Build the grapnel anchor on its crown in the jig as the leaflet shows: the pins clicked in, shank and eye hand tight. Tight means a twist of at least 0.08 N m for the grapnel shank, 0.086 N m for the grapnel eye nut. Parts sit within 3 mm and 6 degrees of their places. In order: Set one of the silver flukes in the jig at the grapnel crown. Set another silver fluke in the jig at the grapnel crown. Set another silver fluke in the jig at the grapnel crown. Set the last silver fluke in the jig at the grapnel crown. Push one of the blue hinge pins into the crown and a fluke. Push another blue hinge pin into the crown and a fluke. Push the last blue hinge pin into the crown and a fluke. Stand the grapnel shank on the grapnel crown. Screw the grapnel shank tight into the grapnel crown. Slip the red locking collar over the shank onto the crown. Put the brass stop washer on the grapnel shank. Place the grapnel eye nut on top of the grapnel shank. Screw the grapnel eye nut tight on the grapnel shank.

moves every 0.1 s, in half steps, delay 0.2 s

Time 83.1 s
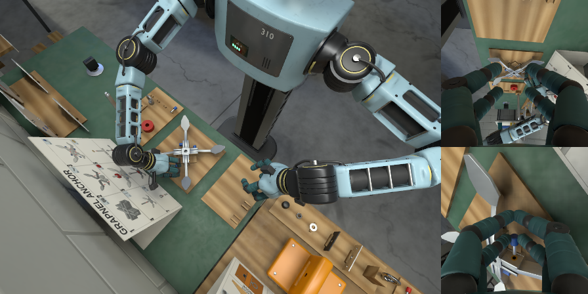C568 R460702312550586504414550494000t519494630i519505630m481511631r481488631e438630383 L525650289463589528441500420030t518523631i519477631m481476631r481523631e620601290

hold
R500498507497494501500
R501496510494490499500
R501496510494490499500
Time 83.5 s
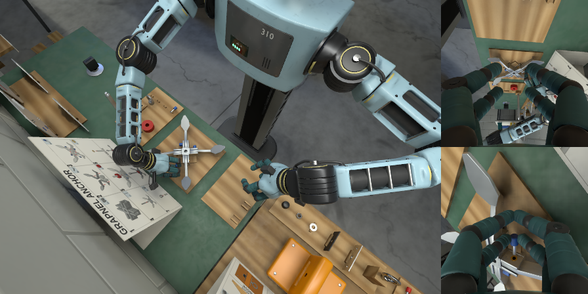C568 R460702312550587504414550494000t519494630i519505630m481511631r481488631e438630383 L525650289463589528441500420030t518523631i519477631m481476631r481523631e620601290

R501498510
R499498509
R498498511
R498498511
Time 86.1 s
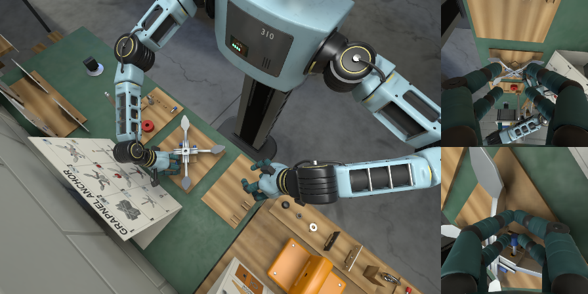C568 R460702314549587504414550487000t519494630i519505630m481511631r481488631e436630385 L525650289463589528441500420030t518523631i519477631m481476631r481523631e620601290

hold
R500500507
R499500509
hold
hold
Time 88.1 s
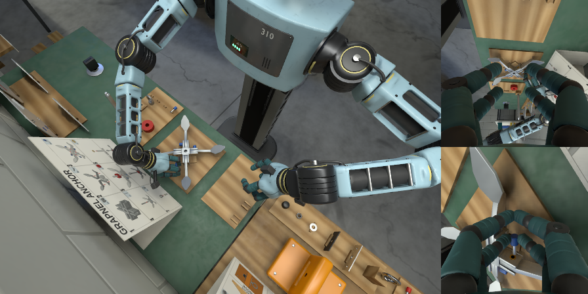C568 R460702312550587504414550487000t519494630i519505630m481511631r481488631e437630383 L525650289463589528441500420030t518523631i519477631m481476631r481523631e620601290

R500498512
R498498511
R498500511
R499500509
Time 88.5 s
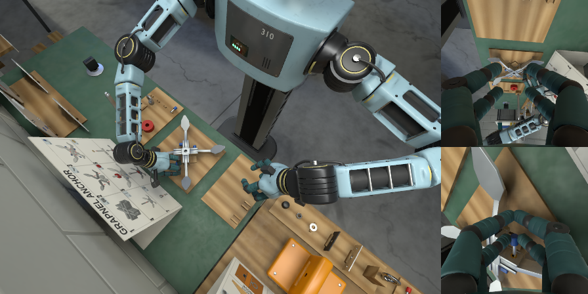C568 R461702313549587504414550487000t519494630i519505630m481511631r481488631e436630385 L525650289463589528441500420030t518523631i519477631m481476631r481523631e620601290

R500500507
R500498507
hold
hold
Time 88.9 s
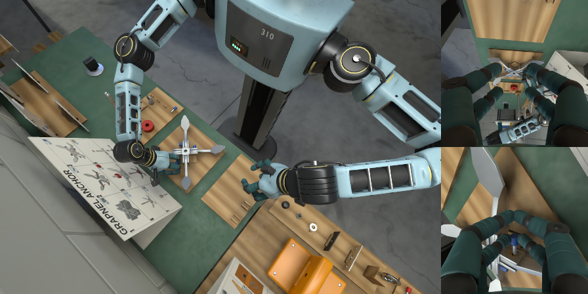C568 R461702314550587504414550487000t519494630i519505630m481511631r481488631e436630386 L525650289463589528441500420030t518523631i519477631m481476631r481523631e620601290

hold
R499500502
R499500497
R500500493
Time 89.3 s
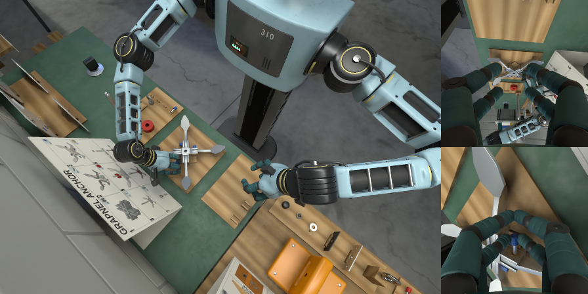C568 R461701314550587504414550487000t519494630i519505630m481511631r481488631e436630386 L525650289463589528441500420030t518523631i519477631m481476631r481523631e620601290

R501498491
R501498494
hold
hold
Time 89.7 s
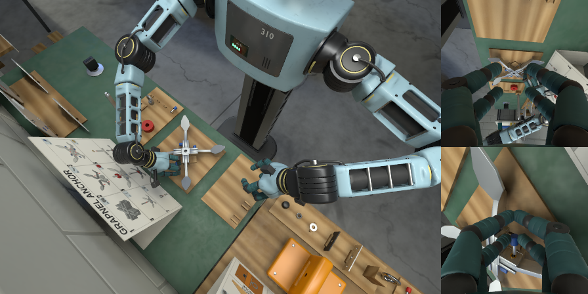C568 R461702313550587504414550487000t519494630i519505630m481511631r481488631e437630384 L525650289463589527441500420030t518523631i519477631m481476631r481523631e620601290

hold
R498500503
R497502505
R497502505500498500500
R498500508
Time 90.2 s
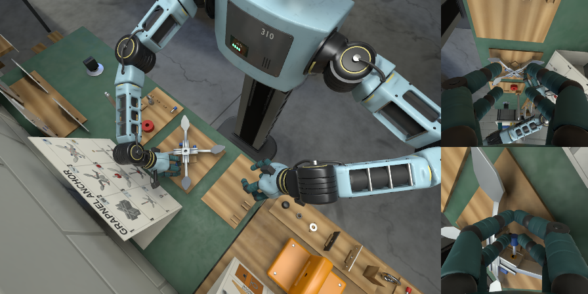C568 R461702313550587504414550487000t519494630i519505630m481511631r481488631e437630384 L525650289463589528441500420030t518523631i519477631m481476631r481523631e620601290

R499498509
R500498512
R500498512
R500500512
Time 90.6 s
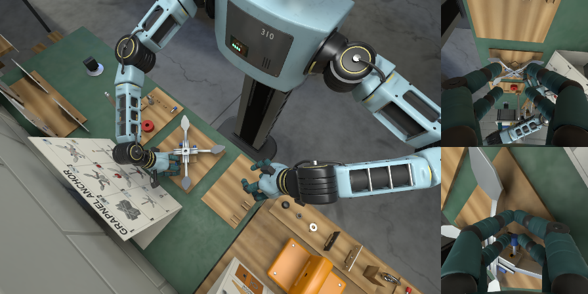C568 R460702313550587504414550487000t519494630i519505630m481511631r481488631e437630384 L525650289463589528441500420030t518523631i519477631m481476631r481523631e620601290

hold
hold
hold
hold
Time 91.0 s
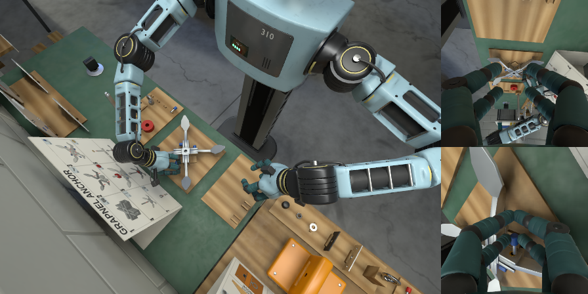C568 R460702314549587504414550486000t519494630i519505630m481511631r481488631e436630385 L525650289463589528441500420030t518523631i519477631m481476631r481523631e620601290

R499498502
R499498497
R501498494
R501498491
hold
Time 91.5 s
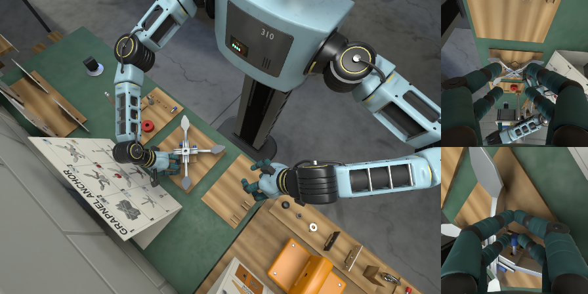C568 R460702314550587504414550487000t519494630i519505630m481511631r481488631e436630385 L525650289463589528441500420030t518523631i519477631m481476631r481523631e620601290

hold
R502500501
hold
hold
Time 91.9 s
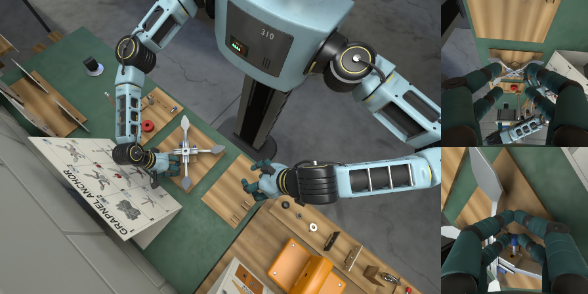C568 R460702313550587504414550487000t519494630i519505630m481511631r481488631e437630383 L525650289463589528441500420030t518523631i519477631m481476631r481523631e620601290

hold
R500500504500502500500
hold
R499502506501502498500
R499500509
R498500511
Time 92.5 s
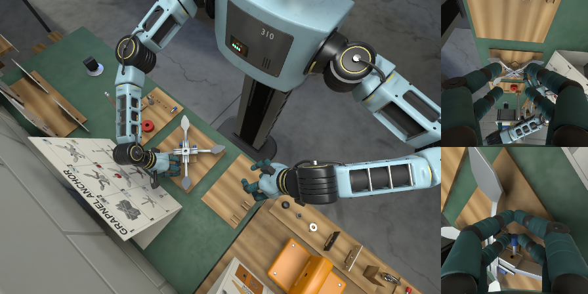C568 R460702313550587504414550487000t519494630i519505630m481511631r481488631e437630384 L525650289463589528441500420030t518523631i519477631m481476631r481523631e620601290

R500498512
R500498512
R499498509
R499500509
